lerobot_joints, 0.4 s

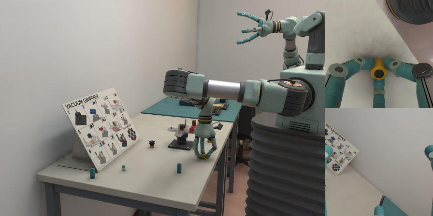R joints 89 59 -19 130 -124 90 -84, 424 -218 561, 82 57 -7, 58 -81 12, 142, tips 0 -82 147, 71 41 147, -71 41 147. L joints 99 34 -118 123 -119 79 -103, 396 142 20, 0 0 -100, -98 -19 0, 18, tips 0 17 146, 14 -8 146, -16 -9 146. Torso joints 358. Base. Camera -241 1242 538, 60 -76 -24, -78 -62 1
{"right_j1.pos": 89.4, "right_j2.pos": 58.6, "right_j3.pos": -18.9, "right_j4.pos": 129.6, "right_j5.pos": -123.9, "right_j6.pos": 90.3, "right_j7.pos": -84.5, "right_grip.pos": 100, "right_thumb_x.pos": 0.0, "right_thumb_y.pos": -81.8, "right_thumb_z.pos": 146.7, "right_index_x.pos": 70.7, "right_index_y.pos": 40.8, "right_index_z.pos": 146.7, "right_middle_x.pos": -70.7, "right_middle_y.pos": 40.8, "right_middle_z.pos": 146.7, "left_j1.pos": 99.2, "left_j2.pos": 33.6, "left_j3.pos": -117.7, "left_j4.pos": 123.1, "left_j5.pos": -118.7, "left_j6.pos": 79.2, "left_j7.pos": -102.8, "left_grip.pos": 13, "left_thumb_x.pos": 0.0, "left_thumb_y.pos": 16.8, "left_thumb_z.pos": 146.2, "left_index_x.pos": 14.5, "left_index_y.pos": -7.8, "left_index_z.pos": 146.3, "left_middle_x.pos": -16.0, "left_middle_y.pos": -8.9, "left_middle_z.pos": 146.1, "t1.pos": 358.2, "forward.pos": 0.0, "left.pos": 0.0, "turn_left.pos": 0.0}

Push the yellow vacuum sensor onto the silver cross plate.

{"right_j1.pos": 89.4, "right_j2.pos": 58.6, "right_j3.pos": -18.9, "right_j4.pos": 129.6, "right_j5.pos": -123.9, "right_j6.pos": 90.4, "right_j7.pos": -84.5, "right_grip.pos": 100, "right_thumb_x.pos": 0.0, "right_thumb_y.pos": -81.8, "right_thumb_z.pos": 146.7, "right_index_x.pos": 70.7, "right_index_y.pos": 40.8, "right_index_z.pos": 146.8, "right_middle_x.pos": -70.7, "right_middle_y.pos": 40.8, "right_middle_z.pos": 146.8, "left_j1.pos": 104.1, "left_j2.pos": 34.5, "left_j3.pos": -113.8, "left_j4.pos": 123.7, "left_j5.pos": -113.0, "left_j6.pos": 83.9, "left_j7.pos": -98.8, "left_grip.pos": 2, "left_thumb_x.pos": 0.0, "left_thumb_y.pos": 4.7, "left_thumb_z.pos": 140.5, "left_index_x.pos": -1.8, "left_index_y.pos": 1.4, "left_index_z.pos": 137.0, "left_middle_x.pos": 0.2, "left_middle_y.pos": 0.4, "left_middle_z.pos": 137.5, "t1.pos": 358.2, "forward.pos": -0.1, "left.pos": -0.1, "turn_left.pos": 0.0}
